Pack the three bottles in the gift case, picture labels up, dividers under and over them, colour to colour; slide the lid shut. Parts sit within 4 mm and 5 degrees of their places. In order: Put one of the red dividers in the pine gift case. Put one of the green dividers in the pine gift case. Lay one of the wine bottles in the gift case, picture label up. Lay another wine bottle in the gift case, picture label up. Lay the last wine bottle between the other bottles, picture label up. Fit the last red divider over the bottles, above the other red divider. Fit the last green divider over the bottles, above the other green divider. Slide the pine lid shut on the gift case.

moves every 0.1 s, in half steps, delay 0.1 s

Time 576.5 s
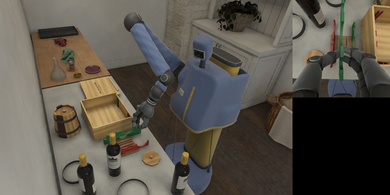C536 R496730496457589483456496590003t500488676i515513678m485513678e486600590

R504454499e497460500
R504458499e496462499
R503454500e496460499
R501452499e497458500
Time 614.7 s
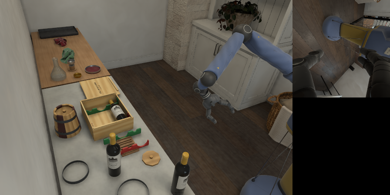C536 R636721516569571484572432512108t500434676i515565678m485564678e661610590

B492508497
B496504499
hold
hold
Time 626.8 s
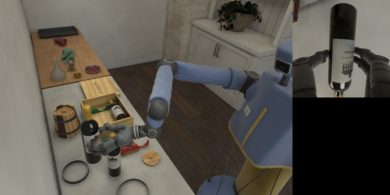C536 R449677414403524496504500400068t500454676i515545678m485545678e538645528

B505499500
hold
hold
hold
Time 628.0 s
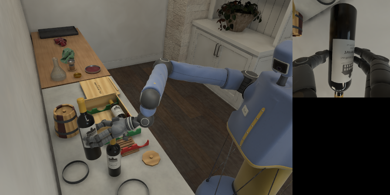C536 R444681427407537494498481402068t500454676i515545678m485545678e534652542

R482524610469506477500e505548622
R482524610470506479500e509552617
R482524610473506479500e516552613
R482526610475506480500e522550610
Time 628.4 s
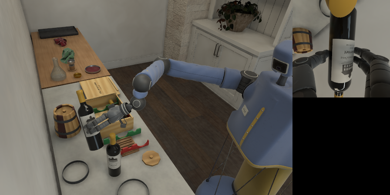C536 R440688451415551489488460409068t500454676i515544678m485545678e535660566

R482526607475506480500
R482528607473504481500
R482530610473504481500
R481530612473506481500
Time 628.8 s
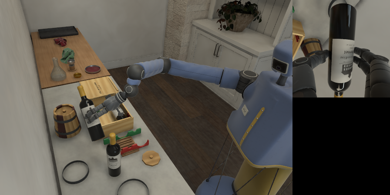C536 R435696474423561481477446419068t500453677i515544678m485544678e540671589

R482528607475506480500e538536584
R482532605475506480500e539532579
R482532605473506481500e541538575
R481538609472506480500e539542565
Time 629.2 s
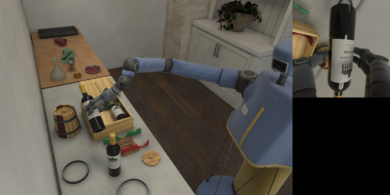C536 R431705497431567472465436432068t500453677i515543678m485544678e548679607

R481540606472504480500e538538558
R482542605470506479500
R485548599470506479500
R487550586470506479500
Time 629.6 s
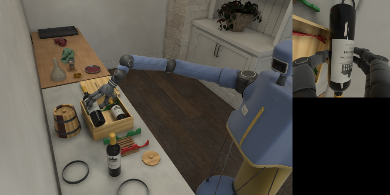C536 R426715520441570460452430448068t500453677i515543678m485543678e556687621

R490548569473506479500
R494536542479506484500
R498520524487504490500
R503506509493502496500
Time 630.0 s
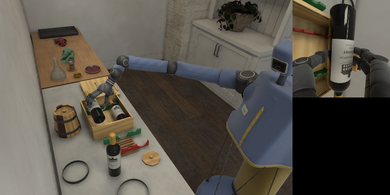C536 R424727535450569448439429464068t500453677i515543678m485543678e561695626

hold
R504488501
hold
R503490500
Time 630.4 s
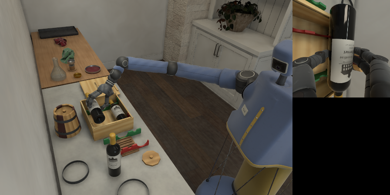C536 R423729536451569447437430467068t500453677i515543678m485543678e562696626

hold
R503488497500500500500
R500488497
hold
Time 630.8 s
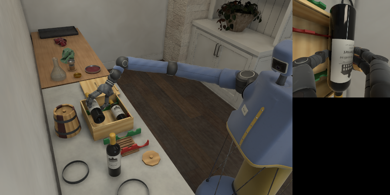C536 R423729536451569447437430467068t500453677i515543678m485543678e561696626

hold
hold
R508498500500500500500
R510510501
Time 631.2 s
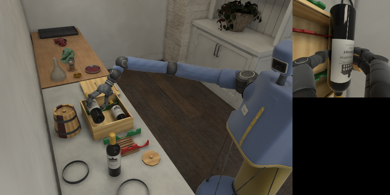C536 R423729536451569447437430467068t500453677i515543678m485543678e561696626

R510528501
R508540503500500497500e504520499
R508548503e504520499
R507546501e504522499
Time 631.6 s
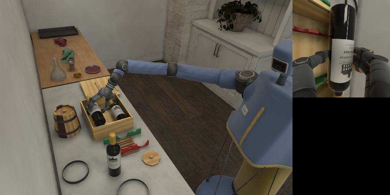C536 R424738537452570447436431467068t500453677i515543678m485543678e562699626

R507544499e503524497
R506538500e503524497
R503530500e501520496
R503524500e500516494
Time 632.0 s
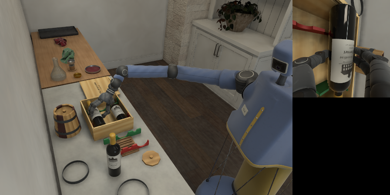C536 R424749537452570447436431467068t500453677i515543678m485543678e564704626

R503518497e499514493
R504512499e499514493
R504508499e497508494
R503506500
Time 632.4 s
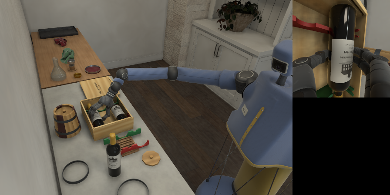C536 R424755537452570447436431466068t500453677i515543678m485543678e564707626

R503504500
R504504499
R504500499
R506498500
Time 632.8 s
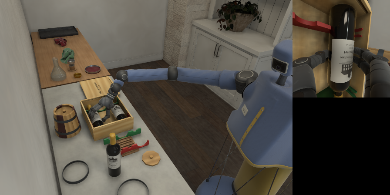C536 R424758536452570447436431467068t500453677i515543678m485543678e564708626

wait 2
R506492500
R503496497t500528493i500482496m500481496
Rt500510499i500494499m500493499
Rt500499500i500501500m500501500
Rt500498500i500502500m500502500
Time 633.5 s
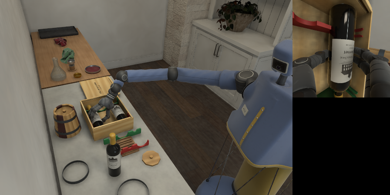C536 R424758536452570447436431467069t500453677i515544678m485544678e564708626

Rt500497500i500503500m500503500
Rt500497500i500504500m500504500
Rt500497500
Rt500498500i500503500m500503500
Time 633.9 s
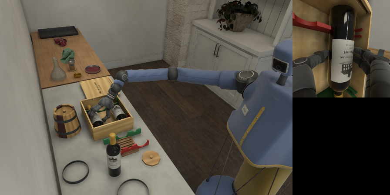C536 R424758536452570447436431467076t500449677i515547678m485547678e564708626

R503496500i500502500
R506494503m500502500
R508488506m500502500
R513478510m500501500
R517468514t500501500
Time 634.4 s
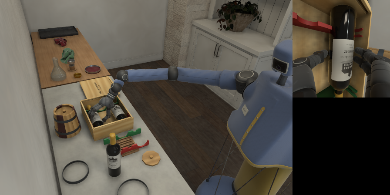C536 R424757537452570447436431467080t500447677i515549678m485550678e565708626

R520452517
R520438517
R515424513
R514418511
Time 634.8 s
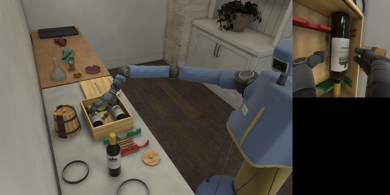C536 R428748541452570447436431467079t500448677i515550678m485550678e567705631

R510432507e494464506
R508454503e494472503
R504476501e494490497
hold
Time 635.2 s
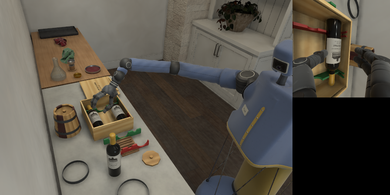C536 R430735543452570447436431467079t500448677i515550678m485550678e567698633

hold
hold
hold
hold
hold
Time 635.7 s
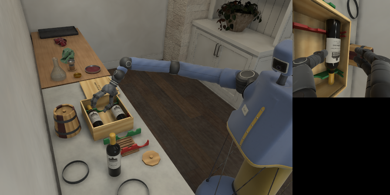C536 R430734543452570447436431467079t500448677i515550678m485550678e567698633

R504496499
hold
R503494500
hold
hold
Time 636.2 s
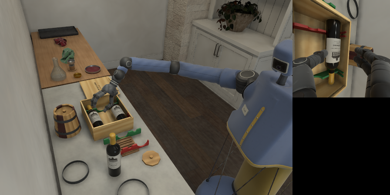C536 R430734543452570447436431467079t500448677i515550678m485550678e567698633

R506482492506500500500t500508500i500492500m500492500
R509466483508498500500t500503500i500498500m500498500
R517442466514498500500t500514498i500490499m500490499
R526426449520496500500t500505500i500495500m500495500
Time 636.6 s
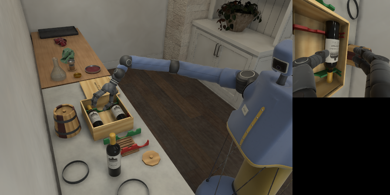C536 R431730541453572449436432464071t500453677i515546678m485546678e566695632

R536414428524496502500t500505500i500495500m500495500
R542414417527496502500t500503500i500498500m500497500
R547418406527496502500t500515497i500489498m500489498
R547426403525496500500t500501500i500498500m500498500
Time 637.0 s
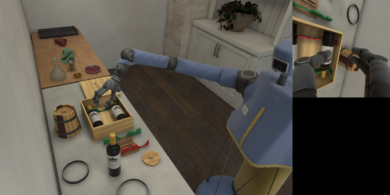C536 R438713527453579461438439451057t500460676i515540678m485540678e559684624

R546436404524496502500e452436429
R543446410523496500500e462422433
R543452413520496500500e471404439
R546450410520496500500e479382439
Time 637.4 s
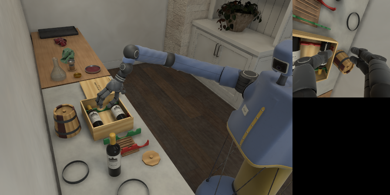C536 R447701507453584473440447440055t500461676i515538678m485538678e550670611

R549452407523498500500e483372426
R552452398523496500500e486364409
R552454393524496502500e492364395
R552456390524496502500e499366380
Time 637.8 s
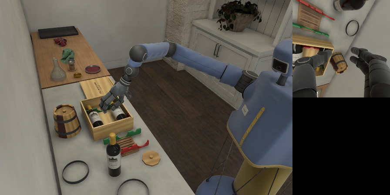C536 R457692487452587486443457430055t500461676i515538678m485538678e546643595

R553460389525496500500e506374367
R550464391525496500500e515384359
R549470396525496500500e524396353
R547480397525496500500e529410347
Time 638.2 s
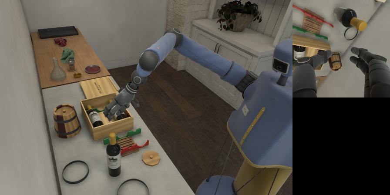C536 R467684465451587501445470422055t500461676i515538678m485538678e547614568

R540488401527496502500e533426343
R535500407528496503500e538442342
R530514417528494503500e539460343
R523522429527494502500e538478356
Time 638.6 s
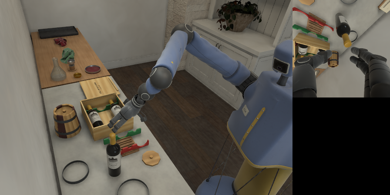C536 R475683445450585516448485416055t500461676i515538678m485538678e555597534

R513524453521496502500e533488386
R506520475514498503500e525492422
R501508493e510498465
R501500499
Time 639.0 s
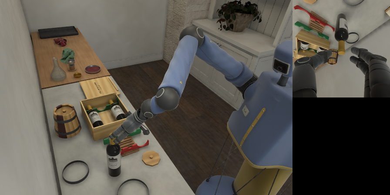C536 R477688437449581527450497414055t500461676i515538678m485539678e563592511

hold
hold
hold
R503498497501500499500
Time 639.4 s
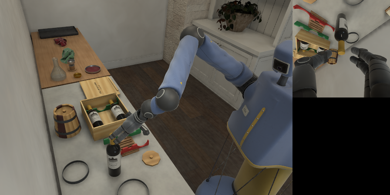C536 R476688437449582527450497414055t500461676i515538678m485539678e563592510

R504500499
R504500499500500500500
hold
hold
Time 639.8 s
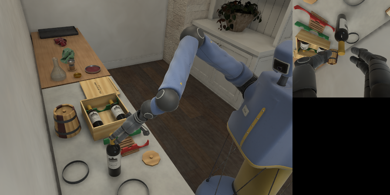C536 R477688437449582527450497414055t500461676i515538678m485539678e563592509

R497506500e499504493
R490514504t500507499i500495499m500494499e501502490
R482528507t500503500i500497500m500497500e501504487
R479536510t500507498i500494499m500494499e502504484
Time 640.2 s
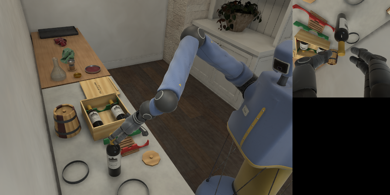C536 R475691438449582527450497414051t500463676i515536677m485536678e564592509

R477536511t500516496i500487498m500487498e503504483
R479532510t500503500i500498500m500498500e496510490
R483528508t500495502i500503501m500502501e487518499
R486524508t500498503i500500502m500499502e484520501
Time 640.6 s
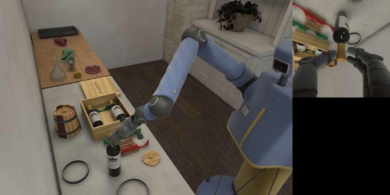C536 R470699440449582527450497414034t500472675i515529677m485529677e564592506

R491516506t500509501i500490501m500490501
R496508501m500488500
R500502500t500512500i500487500m500487500
Rt500502499i500499499m500499499
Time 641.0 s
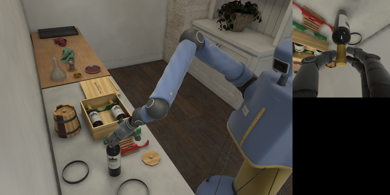C536 R467702441449582527450497414023t500476677i515522678m485522678e562594506

Rt500511495i500494497m500493497
Rt500522489i500486493m500484492
Rt500528486i500481492m500479491
R503492497i500481492
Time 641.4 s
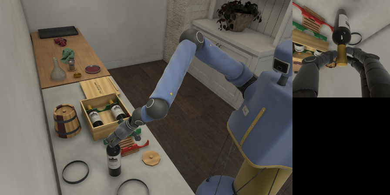C536 R467703441449582527450497414019t500479675i515520677m485520677e562594506

R503486497500496500500t500528487i500479492m500477491
R503480500499484501500
R504476501499472501500
R506474506499456501500
R507480507500446500500e499474591
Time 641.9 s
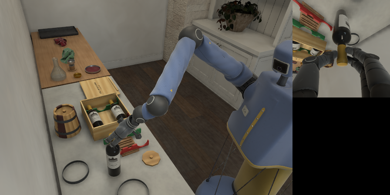C536 R467701441447582521460497409018t500480675i515520677m485520677e562591513

R507480507500442500500e499480599
R507482504499440501500e495488603
R504486504499440501500e492498606
R501490504497440500500e491506602
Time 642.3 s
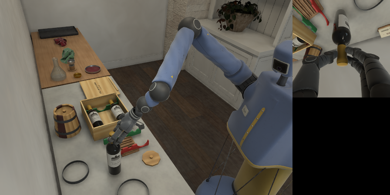C536 R468699442442582498500497400018t500480675i515520677m485520678e563586533

R501490504497440500500e490514598
R501488504499438501500e478536603
R501488504499438501500e470554606
R499488504497438500500e475552589
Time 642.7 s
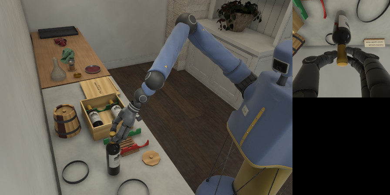C536 R467700442449582474542498409018t500480675i515520677m485520678e561588554

R497488503499438499500e484540564
R499488501497440500500e486534545
R499488501497440500500e477546542
R499488501499440501500e472556534
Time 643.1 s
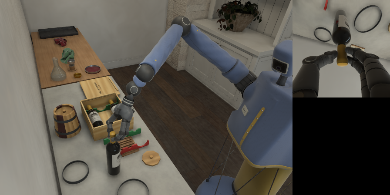C536 R467700443465582455577497436018t500480675i515520677m485520678e558596568

R496490504499440501500e474546511
R496490501497442500500e479532490
R497492500497450500500e480522477
R500494497499460501500
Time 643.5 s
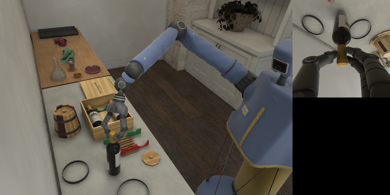C536 R466700443488582444597497475018t500480675i515520677m485520678e554604572

R501502499500476500500
R503506500
R501504501
R504500501499500501500
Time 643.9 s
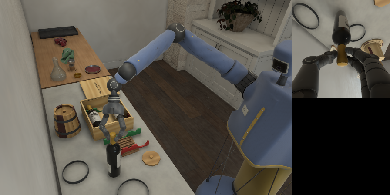C536 R466702443500582443600496494018t500480675i515520677m485520678e552606568

hold
hold
hold
hold
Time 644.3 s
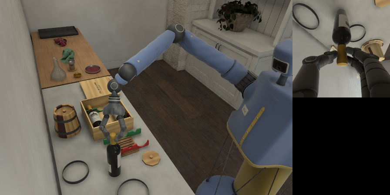C536 R466703443499582442600497494018t500480675i515520677m485520678e552606569

R503496500
R503498500
hold
hold
R501496499
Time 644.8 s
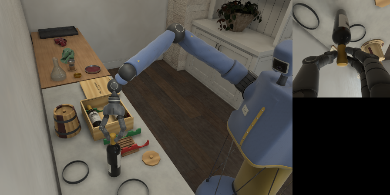C536 R466703443499582442600497494018t500480675i515520677m485520678e552607569

R500500497t500521491i500484494m500482493
Rt500507497i500494498m500494498
Rt500499500i500501500m500501500
Rt500498500i500502500m500502500
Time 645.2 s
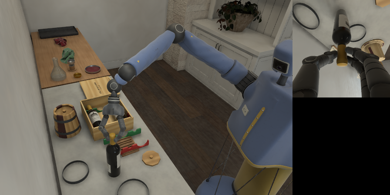C536 R465703443499582442600497494019t500479676i515520677m485520678e551607568

Rt500498500i500504500m500503500
Rt500497500i500505500m500504500
Rt500494500i500506500m500507500
Rt500494500m500505500
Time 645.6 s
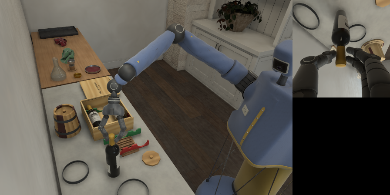C536 R465703443499581442600497494028t500474676i515524677m485524678e551607568

Rt500495500i500503501
R503496497t500498501
Rt500496501i500506501m500505500
R501492501t500488500i500514500m500513500
R503486506t500480500i500521500m500521500
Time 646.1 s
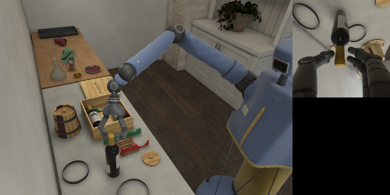C536 R466703443499581442600497494039t500468677i515529678m485529678e551607568

R503474514t500475500i500526500m500526500
R504462521t500476500i500525500m500525500
R504452530500502500500
R508454534497506503500
